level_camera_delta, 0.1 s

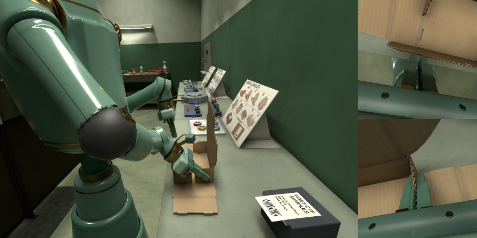R 76 387 559, 76 65 -3, -3 0 -100, 2. L -32 324 780, 21 98 -6, -1 -6 -100, 5. Base. Camera 419, -1 31 95, 100 3 0

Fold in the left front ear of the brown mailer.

R500504501500500500498 L464525522501499501503 B500500500
